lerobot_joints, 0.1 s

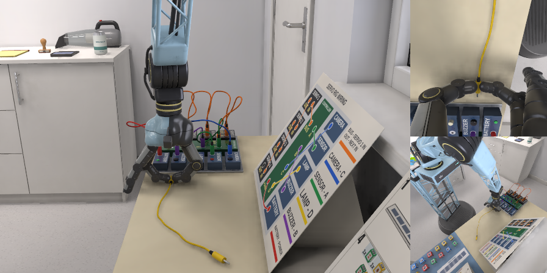R joints 19 67 33 117 91 -30 104, 571 94 2, -2 1 -100, -94 34 2, 2, tips 0 -14 156, 30 101 174, 0 11 159, -30 106 172. Torso joints 579. Base. Camera 339 -862 463, 30 89 -33, 95 -33 -2
{"j1.pos": 19.2, "j2.pos": 67.3, "j3.pos": 32.9, "j4.pos": 117.0, "j5.pos": 90.8, "j6.pos": -29.8, "j7.pos": 104.4, "grip.pos": 1, "thumb_x.pos": 0.0, "thumb_y.pos": -14.4, "thumb_z.pos": 156.2, "index_x.pos": 30.3, "index_y.pos": 101.3, "index_z.pos": 173.6, "middle_x.pos": 0.0, "middle_y.pos": 11.1, "middle_z.pos": 158.7, "ring_x.pos": -30.3, "ring_y.pos": 105.8, "ring_z.pos": 171.8, "t1.pos": 579.5, "forward.pos": 0.0, "left.pos": 0.0, "turn_left.pos": 0.0}

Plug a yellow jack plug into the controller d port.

{"j1.pos": 19.1, "j2.pos": 67.4, "j3.pos": 32.8, "j4.pos": 117.0, "j5.pos": 90.7, "j6.pos": -29.8, "j7.pos": 104.5, "grip.pos": 0, "thumb_x.pos": 0.0, "thumb_y.pos": 1.1, "thumb_z.pos": 146.2, "index_x.pos": 30.3, "index_y.pos": 98.6, "index_z.pos": 175.3, "middle_x.pos": 0.0, "middle_y.pos": -15.1, "middle_z.pos": 141.1, "ring_x.pos": -30.3, "ring_y.pos": 108.2, "ring_z.pos": 170.4, "t1.pos": 579.3, "forward.pos": 0.0, "left.pos": 0.0, "turn_left.pos": 0.0}
